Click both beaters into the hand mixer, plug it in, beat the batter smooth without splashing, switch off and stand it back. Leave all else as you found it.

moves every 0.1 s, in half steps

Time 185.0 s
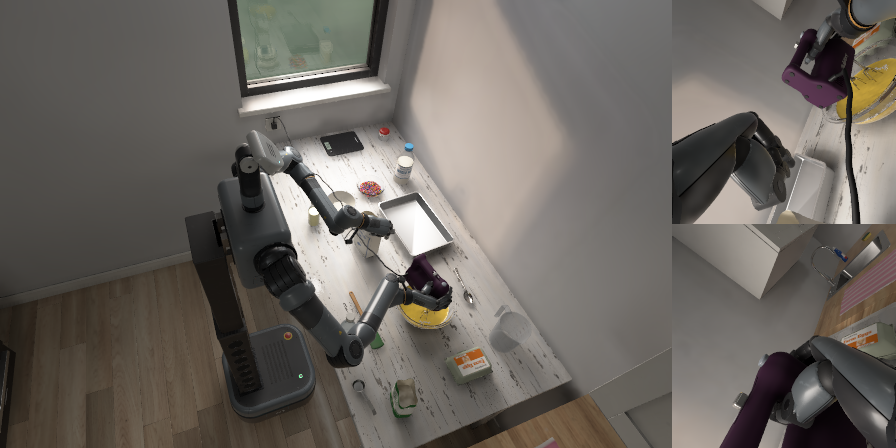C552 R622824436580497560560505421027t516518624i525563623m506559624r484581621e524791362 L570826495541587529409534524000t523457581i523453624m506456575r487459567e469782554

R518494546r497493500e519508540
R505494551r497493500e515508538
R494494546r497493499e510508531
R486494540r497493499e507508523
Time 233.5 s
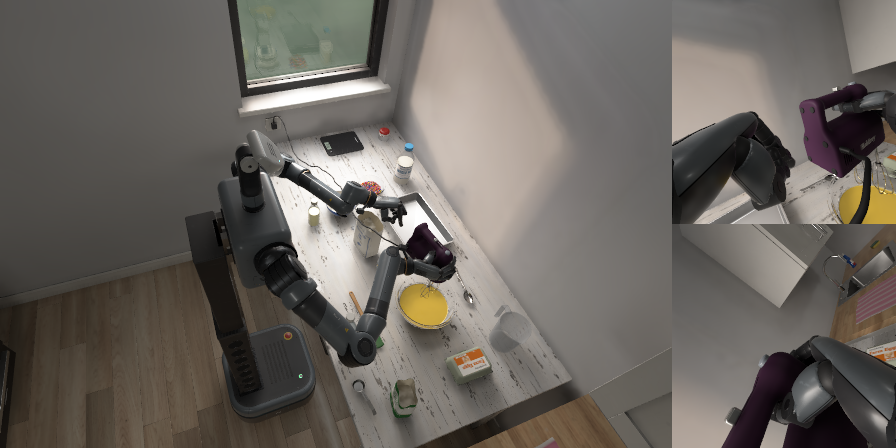C552 R617789446579498561561506421027t516518624i525563623m506560624r484582621e531779357 L578796488551579465414547480000t523457581i523453624m506456575r487459567e462788553

Rr497493500
Rr497493500
Rr497493500 L496496500499500502500
Rr497493500 L492480512496496505500
Rr497493500 L488458530494492508500
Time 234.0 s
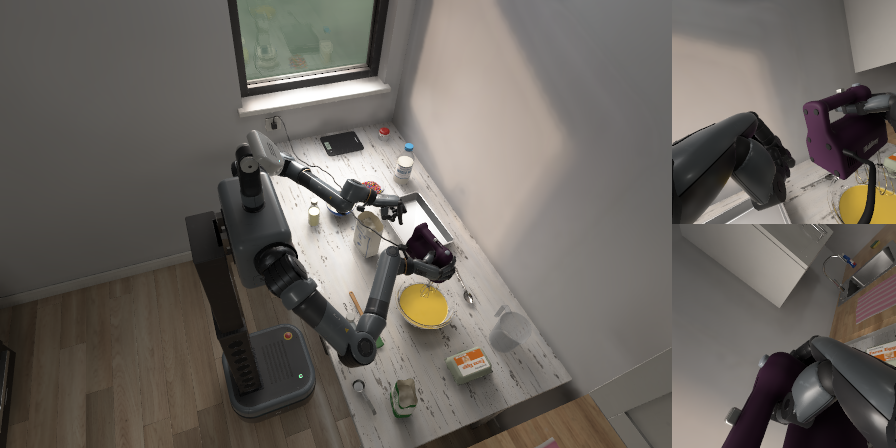C552 R617789446579498561561506421027t516518624i525563623m506560624r484582621e531779357 L578794489550579464413545478000t523457581i523453624m506456575r487459567e462787554

Rr497493500 L482436547491486514500
Rr497493500 L478420560489482519500e497436543
Rt508534493r497493500 L476414566488482521500e497426543
R496492500r497493500 L475412568488482521500e494428537
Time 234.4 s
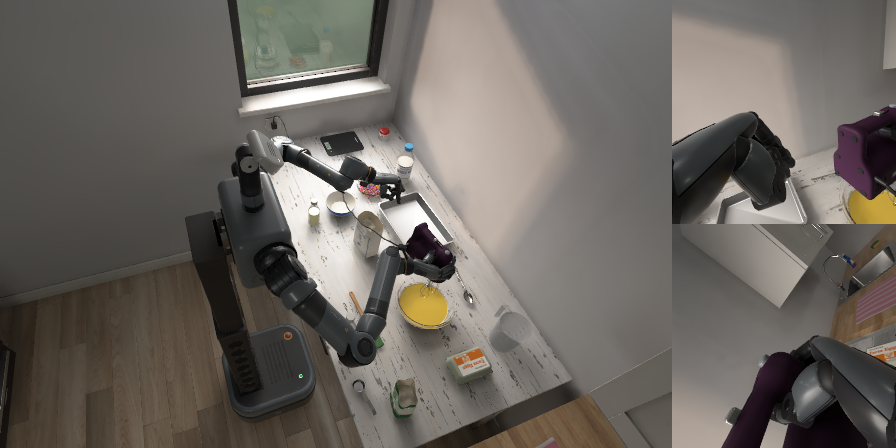C552 R617789446579498561561506421027t516518624i525563623m506560624r484582621e531779357 L573777503543583463412529463000t523457581i523453624m506456575r487459567e461775562

R490474502499502502500r497493500 L475414568488482521500e492432532
R484450506494504499500r497493500 L474416570488480521500e489432528
R479430508492506498500r497493500 L469420576487480523500e484436524
R475420510490506498500r497493500 L464428580487480523500
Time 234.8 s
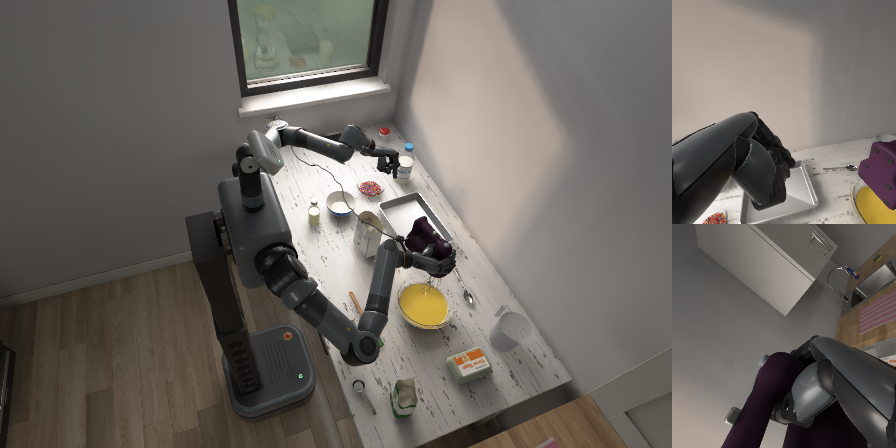C552 R615781447581498558558500419027t516518624i525563623m506560624r484582621e532777358 L569762517536585461414513450000t523457581i523453624m506456575r487459567e458761568

R474420514488506497500r497493500 L458440584487480523500
R474418512488508497500r497493500 L453450591487480523500
R474418512490508498500r497493500e514494518 L450460592487482523500
R474418512491506496500r497493500e506512520 L448470593487482523500
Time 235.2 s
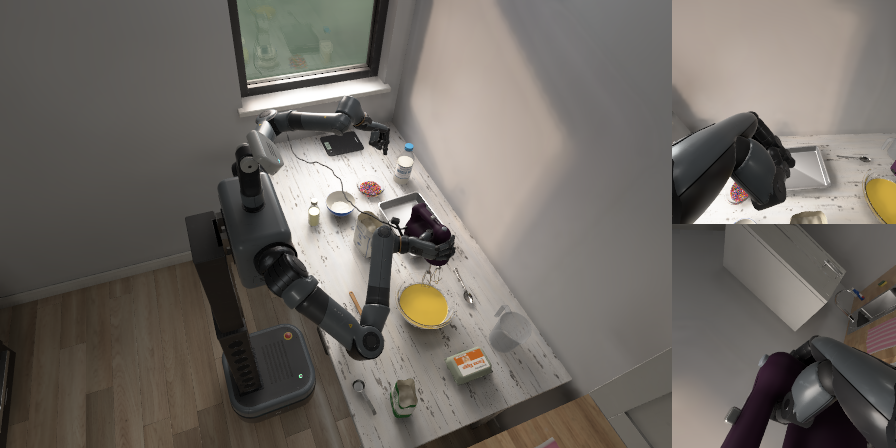C552 R609762450585501553553488416027t516518625i525563623m506560624r484581621e536774360 L558750538526586457423491436000t523457581i523453624m506456575r487459567e450751571

R475418510491506496500r497493500e502524528 L447474594488480521500
R475420510489508495500r497493500e503528532 L444474595488480521500
R475420510489508495500r497493500e504528539 L444476595487482523500
R475418510491508496500r497493500e505528542 L447478594487482523500
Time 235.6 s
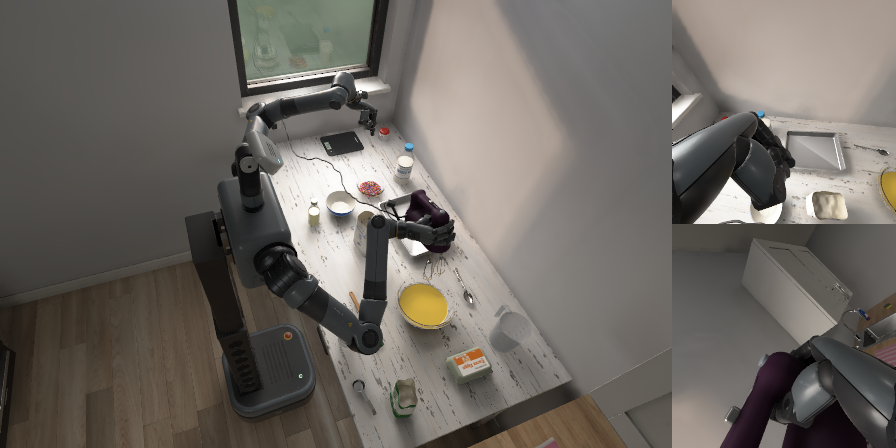C552 R604746452588501548547478414027t517518625i525563623m506559624r484581621e536779367 L547745559519585451436473428000t523457581i523453624m506456575r487459567e442744572

R474418512491508496500r497493500e507528547 L449478589488482521500
R474418512489508495500r497493500e509522551 L454480580491484518500
R475420510489508495500r497493500e508520554 L462484562493488514500
R475420510489508495500r497493500e513508552 L473488543495490511500
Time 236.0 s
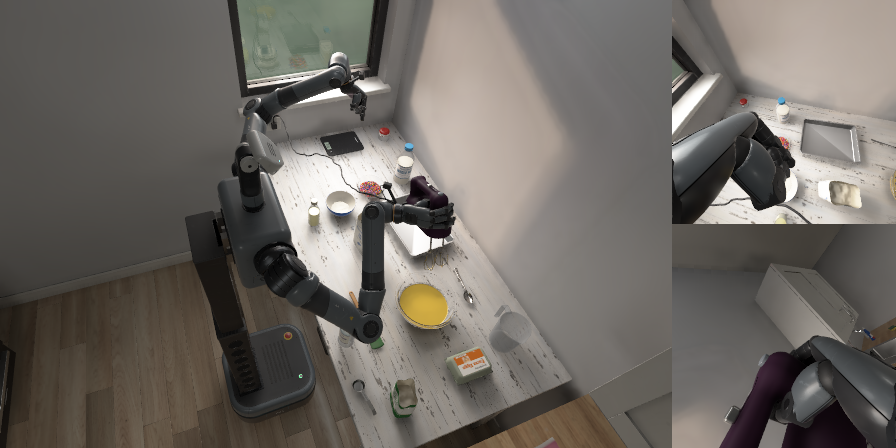C552 R600729455591501542540467415027t517518625i525563623m506559624r484581621e538784378 L538741575514584447448461424000t523457581i523453624m506456575r487459567e440740572

R473420510489506495500r497493500e515500553 L484492521
R473420510491506496500r497493500e519490549
R473422510491508496500r497493499e523480546 L496498498
R476422509489508495500r497493499e516486550
